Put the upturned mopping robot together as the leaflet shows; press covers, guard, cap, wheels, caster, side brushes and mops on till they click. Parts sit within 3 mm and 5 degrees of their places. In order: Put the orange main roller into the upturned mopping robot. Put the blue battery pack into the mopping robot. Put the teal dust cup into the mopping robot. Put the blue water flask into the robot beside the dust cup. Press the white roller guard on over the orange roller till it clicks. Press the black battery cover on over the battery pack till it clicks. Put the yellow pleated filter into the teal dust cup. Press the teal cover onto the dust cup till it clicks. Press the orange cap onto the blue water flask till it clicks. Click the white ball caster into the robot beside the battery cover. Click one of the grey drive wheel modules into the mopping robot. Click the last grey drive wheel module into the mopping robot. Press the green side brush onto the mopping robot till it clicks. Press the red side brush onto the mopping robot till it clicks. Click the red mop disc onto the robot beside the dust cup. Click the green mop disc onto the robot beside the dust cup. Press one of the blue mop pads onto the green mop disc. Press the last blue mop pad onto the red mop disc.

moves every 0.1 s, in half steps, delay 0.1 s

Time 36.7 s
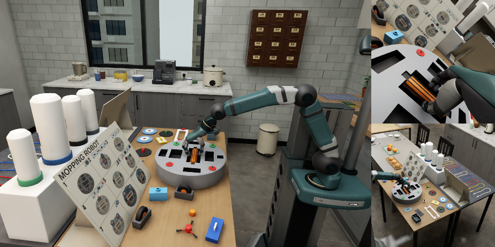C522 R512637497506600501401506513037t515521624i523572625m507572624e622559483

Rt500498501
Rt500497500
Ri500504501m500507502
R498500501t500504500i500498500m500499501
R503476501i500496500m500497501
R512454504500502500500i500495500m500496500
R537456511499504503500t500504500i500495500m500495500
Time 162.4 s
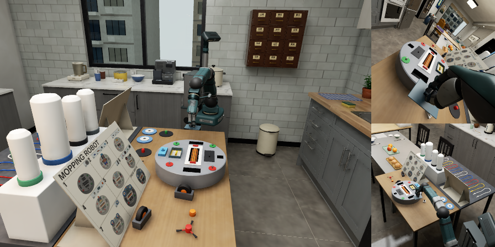C522 R511621551500600500472500404001t515538624i524553625m506554625e541570665

hold
hold
hold
B501500499
B504500497
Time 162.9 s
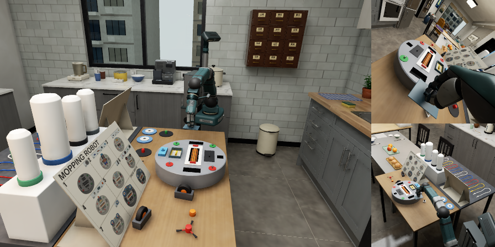C522 R510622552500600500471500404001t515538624i524553625m506554625e540570665

B508500494
B513500490
B518500487
B522500484
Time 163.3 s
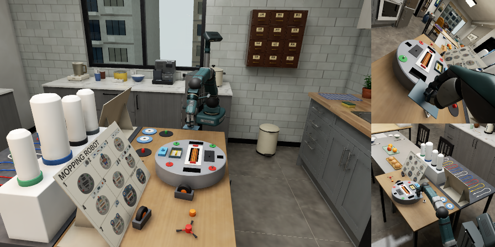C522 R510622551500600500469500405001t515538624i524553625m506554625e542570664

B527500481
B531499478
R500500500 B535499475
R497500500500500500500 B539499473
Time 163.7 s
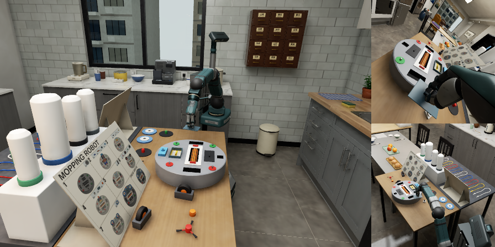C522 R510622549500600500464500407001t515538624i524553625m506554625e548570660

B543499470
B547499466
B551498464
B555498461
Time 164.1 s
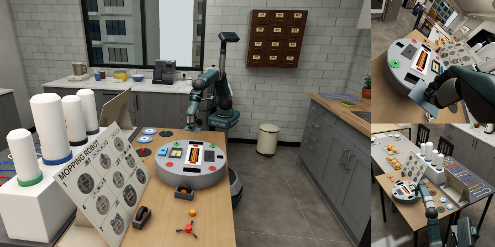C522 R511622545500600500456500410001t515538624i524553625m506554625e559570653

Rt501515495i498492497 B558498459
B560498458
B563497454
B566497452
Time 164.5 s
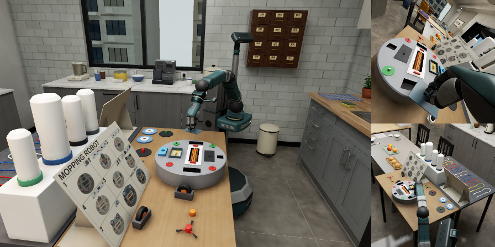C522 R511622539500600500445500417001t515538624i524553625m506554625e572570641

B568497452
B571497451
B573496447
R500500500 B575496446
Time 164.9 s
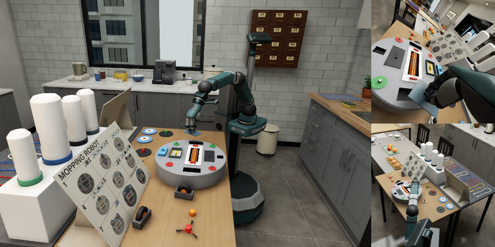C522 R511622533500600500433500425001t515538624i524553625m506554625e585570626

B575496447
B576496447
B578496445
B579496445
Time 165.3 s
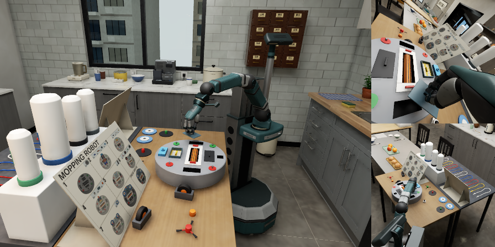C522 R509622527500600500422500437001t515538624i524553625m506554625e597570606

B579496444
B579495443
B579495444
B578496446
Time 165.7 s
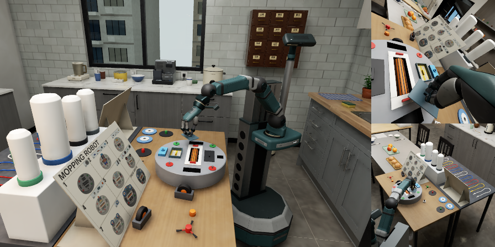C522 R506622521500600500413500451001t515538624i524553625m506554625e606570584

B577496447
B576496446
B576496446
B574496448
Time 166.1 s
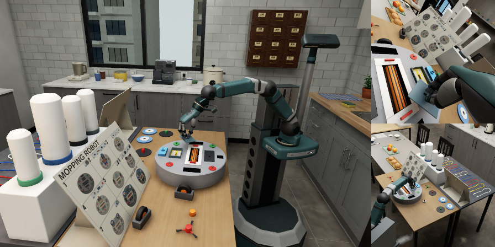C522 R504622515500600500407500463001t515538624i524553625m506554625e612570561

B572496449
B570496451
B567496453
B565496455
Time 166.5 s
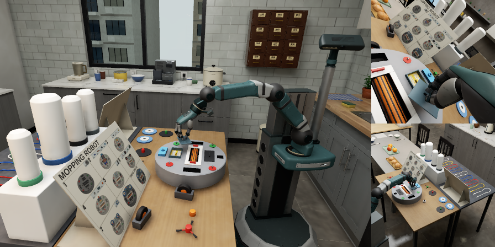C522 R499622509500600500402500480001t515538624i524553625m506554625e613570539

B562497458
B559497461
B556497463
B553498465
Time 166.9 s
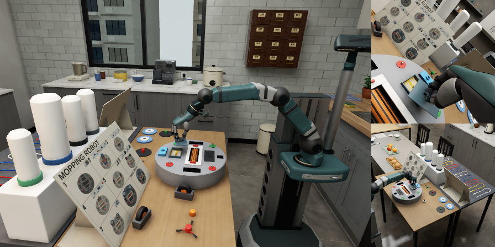C522 R495622506500600500400500491001t515538624i524553625m506554625e612570520

B549498469
B545498471
R501498502 B542498473
B538499477
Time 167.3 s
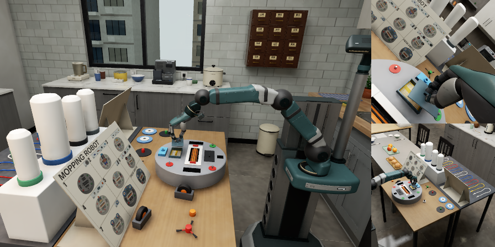C522 R491622504500600500400500503001t515538624i524553625m506554625e609570505

B534499481
R500500500 B529499484
B525500486
B521500490
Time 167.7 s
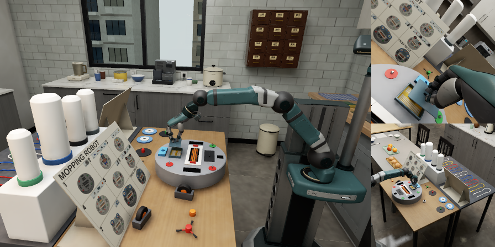C522 R488622502500600500401500510001t515538624i524553625m506554625e606570495

B516500491
R500500500 B511500493
B507500495
hold
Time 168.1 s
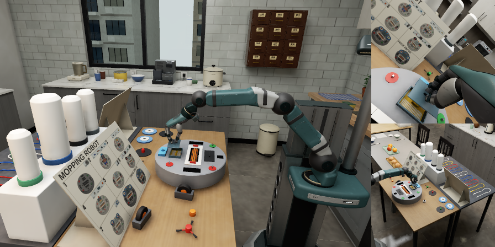C522 R487622500500600500401500512001t515538624i524553625m506554625e605570489

hold
hold
R509508500 B500500500
R517518498500502500500
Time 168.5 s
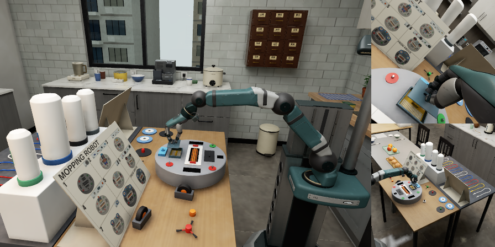C522 R487622500500600500401500512001t515538624i524553625m506554625e604570489

R515522499
R506522499
R500518500
R500514500
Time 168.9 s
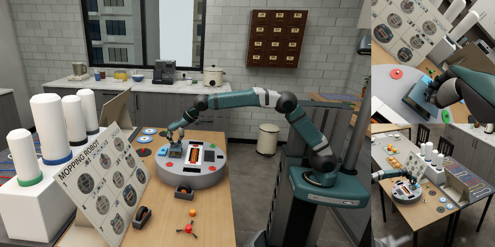C522 R489626499500600500401500513001t515538624i524553625m506554625e607568488

R502508499500500500500
R500504500
R500502500
hold
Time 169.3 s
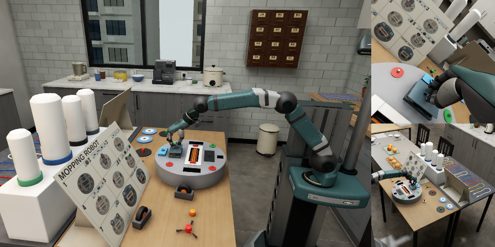C522 R490628499500600500401500513001t515538624i524553625m506554625e606569488

Ri498491497m500494498
hold
hold
hold
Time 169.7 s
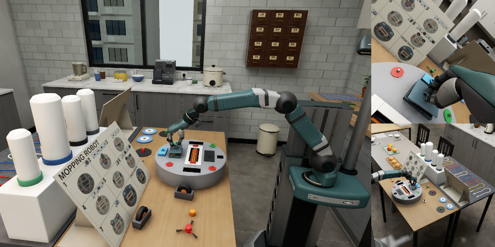C522 R490628499500600500401500513001t515538624i524553626m507555625e606569488

R500502500498502501500
R500506500498504501500
R500508500498504501500
R500510500
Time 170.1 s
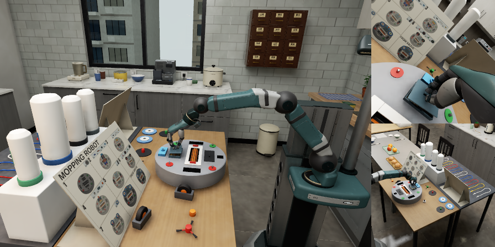C522 R489629499499600499401500514001t514538624i524552626m507555626e607568488

R500510500498502501500
R500508500
R502504499500500500500
R504504495
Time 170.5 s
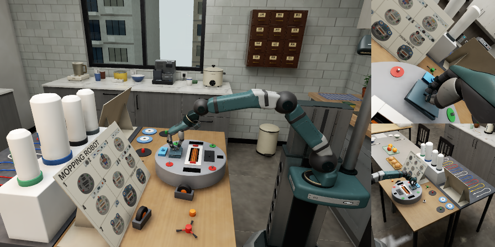C522 R489631499499600498401499516001t514538624i524552626m507555625e606569488

Rt503515494i497492496m499493496
R501504497
R500512500
R498522501
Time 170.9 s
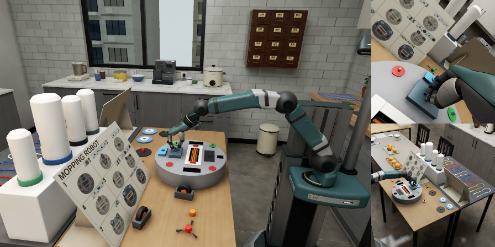C522 R490631499499600498401499515001t515538624i523553625m507554625e607568488

R498530501
R498538501
R498540501
R500536500
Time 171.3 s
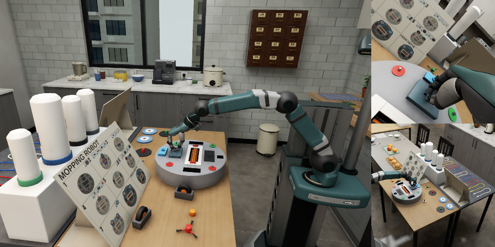C522 R490632499498600498401498515001t515538623i523553625m507554625e606568488

R498526501
R498514501
R498506501
R500500500
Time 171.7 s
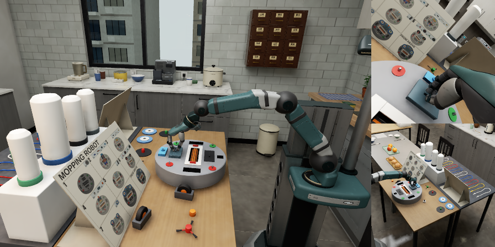C522 R490632499499600498401499515001t515538624i523553625m507554624e606569488

hold
R500500500
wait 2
Rt501508498i500496499m500497499
Rt499500500i499500500m500499500
R500500500t500498500i500502500m500502500
Rt500496500i500504500m500504500
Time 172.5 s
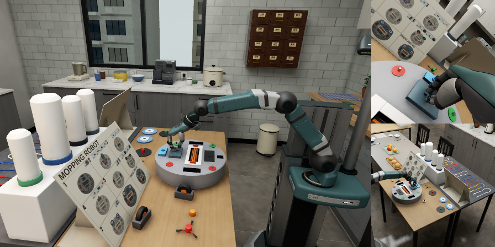C522 R490632499499600498401499515003t514536624i523554626m507554625e606569488

Rt500495500i500508500m500507500
Rt501494500i500507500m500506500
Rt501494500
Ri501502500
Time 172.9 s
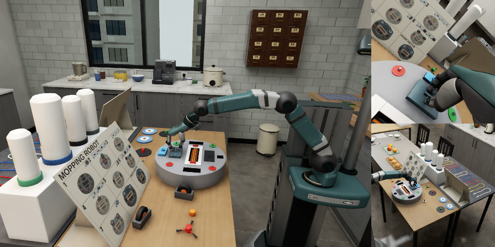C522 R490632499499600498401499515015t515531624i523561625m507561625e606569488

Rt500498500
Rt500500501
Rt500507499i500497499m500498499
Rt501513497i499494498m499495498
Rt501516495i499493498m499494498
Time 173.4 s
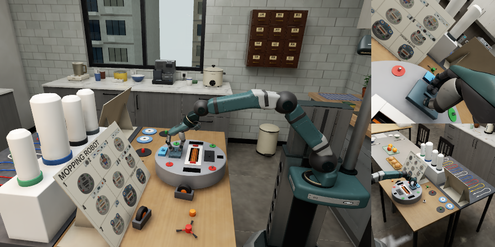C522 R490632499499600498401499515017t515529624i524562625m507562625e606569488

R500490496t501509497i499497499m500497499
R501470484500498500500t500496501i500506501m500506501
R499464455500492500500t499484503i501515502m500514502
R502476420502486499500t499479503i501516502m500516502
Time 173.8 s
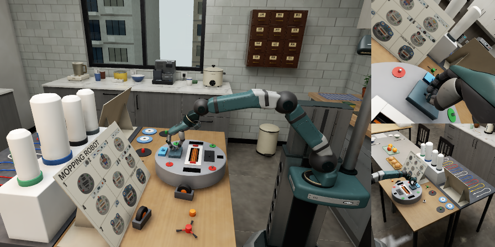C522 R490630498499600498401499515002t516540621i523557624m506558623e607568488

R507494395502482499500
R510502384500480500500i500505500
R513502381500480500500
R515504382500478500500
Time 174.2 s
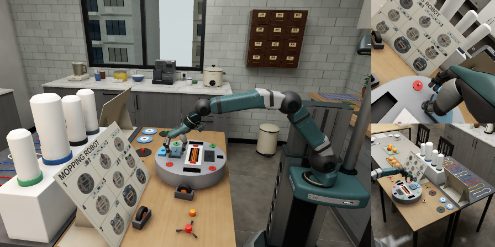C522 R491627479500600498400500503039t515520624i524573626m506574625e608567482

R523508383500478500500
R527510382500478500500
R530512383500480500500
R533516386500480500500
